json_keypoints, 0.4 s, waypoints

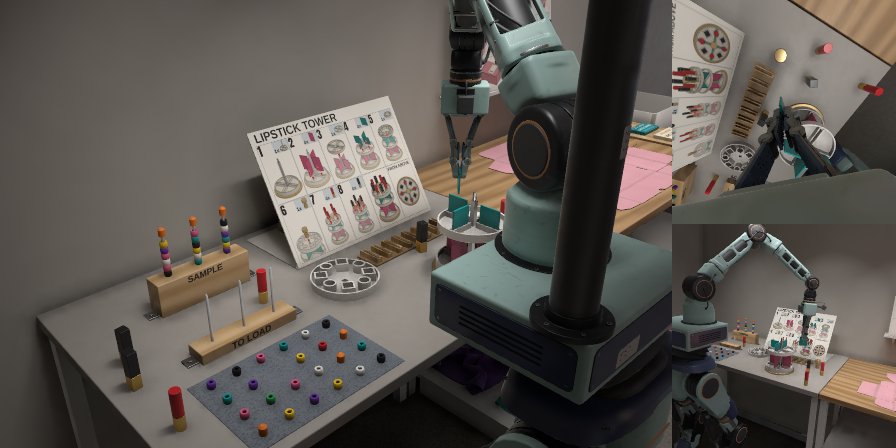R 446 -323 915, -2 4 -100, -74 -67 -1, 3. Base. Camera -368 711 1408, 69 -58 -43, -65 -76 -3
{"arm": {"points": [448.8, -328.1, 1034.7, 454.6, -315.6, 914.9, 437.7, -330.9, 914.7]}, "base": [0.0, 0.0, 0.000]}

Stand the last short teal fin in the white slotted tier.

{"arm": {"points": [388.9, -310.9, 1058.4, 396.5, -299.2, 938.8, 377.3, -304.8, 938.7]}}
